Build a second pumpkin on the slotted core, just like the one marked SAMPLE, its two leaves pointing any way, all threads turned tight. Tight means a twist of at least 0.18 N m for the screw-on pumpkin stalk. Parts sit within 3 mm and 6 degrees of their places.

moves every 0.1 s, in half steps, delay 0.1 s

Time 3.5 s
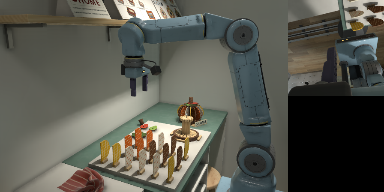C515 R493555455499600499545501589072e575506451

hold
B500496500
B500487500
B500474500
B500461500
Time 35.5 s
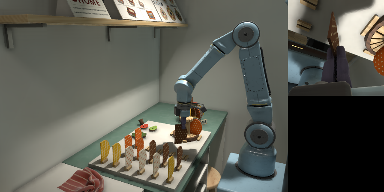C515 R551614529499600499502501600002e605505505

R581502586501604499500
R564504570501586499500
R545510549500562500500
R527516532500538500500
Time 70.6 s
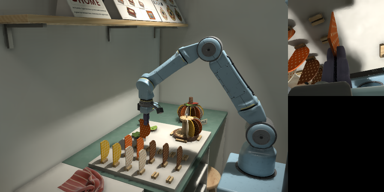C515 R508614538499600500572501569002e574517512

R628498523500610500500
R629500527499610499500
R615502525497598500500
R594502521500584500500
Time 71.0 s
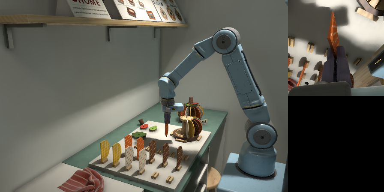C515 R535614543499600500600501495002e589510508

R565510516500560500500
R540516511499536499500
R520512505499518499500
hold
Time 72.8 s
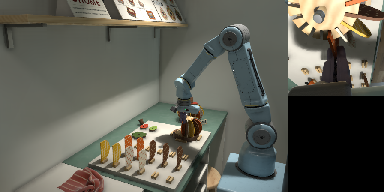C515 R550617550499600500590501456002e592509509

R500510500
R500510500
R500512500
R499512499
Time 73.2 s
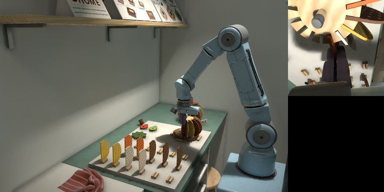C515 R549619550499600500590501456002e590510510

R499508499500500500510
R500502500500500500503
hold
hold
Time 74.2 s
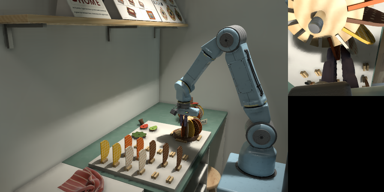C515 R549621550499600500590501456008e590510510

R500468500500494500500
R500452500500480500500
R500442500500460500500
R500456500500432500500
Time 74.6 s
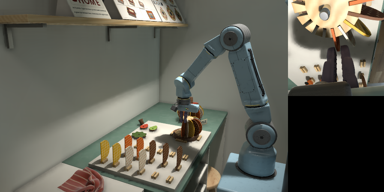C515 R549612550499600500594501466008e597508508

R500480500500412500505
R497496494500400500500
R493498485500394500500
R484500465500390500500
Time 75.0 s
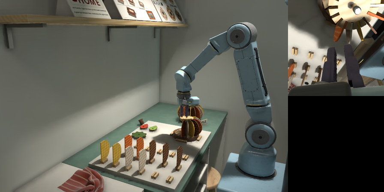C515 R549608549499600500595501532013e599507508

R475500442500388500500
R466500417500388500500
R457500400500388500500
R453500388500386500500
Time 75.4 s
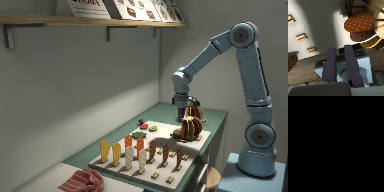C515 R543608535499600499538501592013e600506505

R454500386500388500500
R453500385500386500500
R453502391500390500500
R459514402500398500500
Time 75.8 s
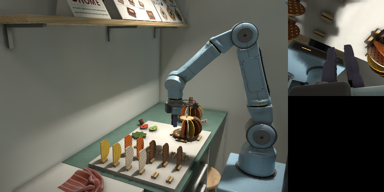C515 R533608510500600500455500589013e596507501

R466528417500412500500
R475532442499438501500
R484528465497462500500
R493516485497482500500
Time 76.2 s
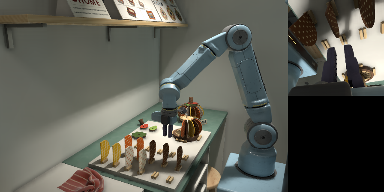C515 R526613494500600500413500550013e588510500

R497506494500494500500
hold
hold
hold
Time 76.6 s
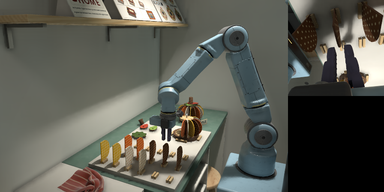C515 R526615492500600500411501545013e587510500

hold
R501500501
hold
hold
hold
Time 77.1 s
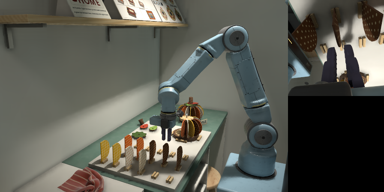C515 R526614492500600499411501545013e587510500

R499508501
R500518500
R500530500
R500534500
R497528503
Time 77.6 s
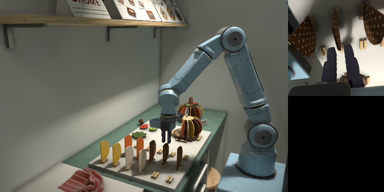C515 R526619492500600499411501545013e583512501

R494516503499500501487
hold
R499502501
hold
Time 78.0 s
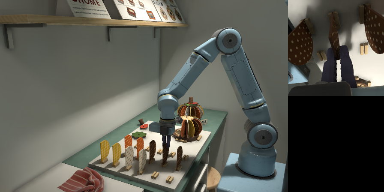C515 R525622493500600499411501545003e581513501

hold
hold
R500498500
R500484500500504500500
R500470500500510500500
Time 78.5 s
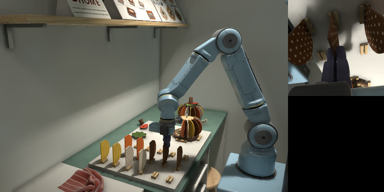C515 R525622493500600499411501546002e582512501

R500462500501526501500
R499462499501548501500
R500476500500574500500
R500494500500594500500
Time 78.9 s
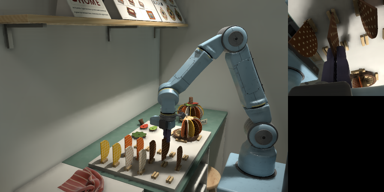C515 R525614493499600499427500568002e587510499

R500500500500602500500
R500500500500602500500
R502500510500604500500
R505500521500608500500
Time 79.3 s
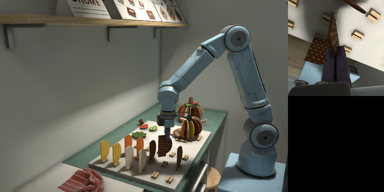C515 R525614493499600500494500600002e588510496

R512500542500610500500
R520500563500610500500
R524500584500608500500
R529500603500610500500
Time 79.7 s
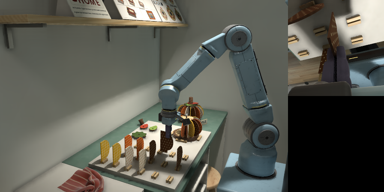C515 R528614504499600500569501572002e590509497

R532500608500610500500
R532500608500608500500
R533500610500608500500
R533500610500608500500
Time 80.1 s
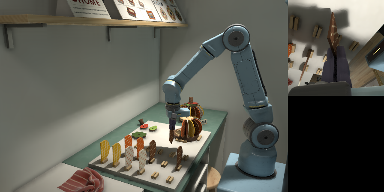C515 R534614528499600500600501497002e590509501

R532500597501598501500
R528502583501584501500
R521508559500562500500
R513516538500538500500
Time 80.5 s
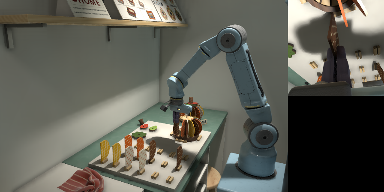C515 R541614548499600501575501434002e586511506

R506514517501518499500
hold
R500500500500500500500
R500500500
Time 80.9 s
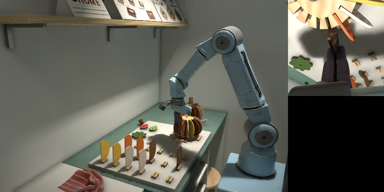C515 R542617551500600501566501425002e584512506

hold
hold
hold
R503500503
R506500506
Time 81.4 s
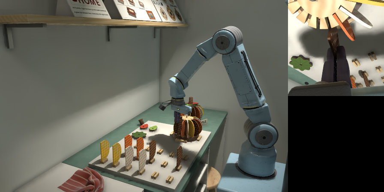C515 R542617551500600501566501425002e585512507

R507502507
R510502507
R513502510
R500500500
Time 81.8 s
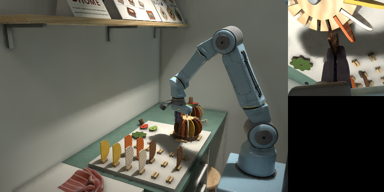C515 R543616552499600500567501425002e585511507

hold
hold
hold
hold
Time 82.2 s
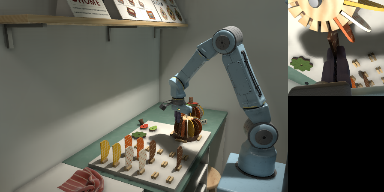C515 R543617552500600501566501425002e585512507

hold
hold
R503502503
R506502506
R507502507
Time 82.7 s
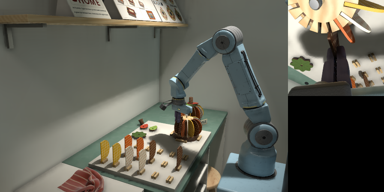C515 R543617553500600501566501425002e585512507

R507500507
R506502506
R504504504
R501508501
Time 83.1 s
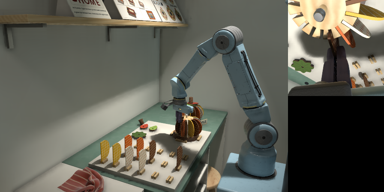C515 R545617554500600501566501425002e585512508

R500510500
R500510500
R500510500
R499510499
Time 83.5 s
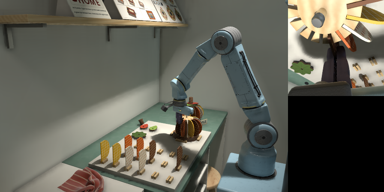C515 R545620554500600501566501425002e584512508

R499508499500500500510
R499504499500500500503
R500502500
hold
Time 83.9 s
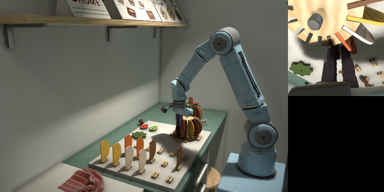C515 R544621554500600501566501425008e583513509

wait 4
R499498501
R497496503
R497484503
R499470501500496500500
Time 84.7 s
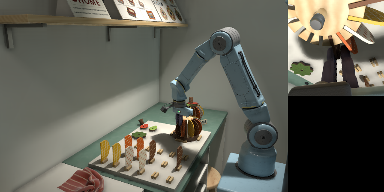C515 R544620554500600501566501425008e583512508

R500450500500480500500
R499442499500460500500
R494458494499434501500
R486480489500412500505
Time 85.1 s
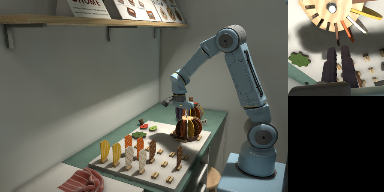C515 R544609554499600501581501441008e591509507

R467494474500398500500
R447498454500390500500
R427500438500388500500
R409500424500386500500
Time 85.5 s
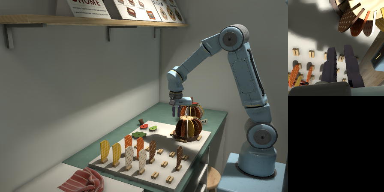C515 R535608546499600500599501515013e589510507

R402502417500388500500
R401502416500388500500
R402500414500390500500
R398500413500388500500
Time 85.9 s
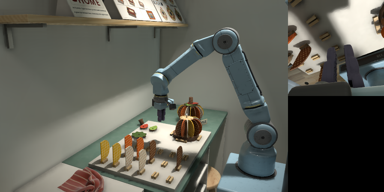C515 R514608528499600499554501584013e579514506

R399502414500388500500
R399502414500388500500
R401500416500390500500
R402502417500390500500
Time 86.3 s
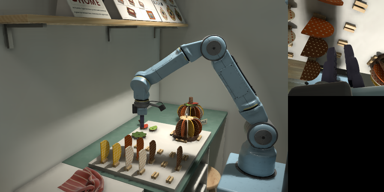C515 R493608509500600499473501596013e564523505

R414514428500398500500
R430524440499414501500
R453528460499440501500
R470526477500462500500
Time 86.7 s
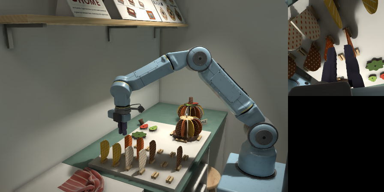C515 R476611494500600499417501556013e551534504

R487516490501482501500
hold
R500500500
hold
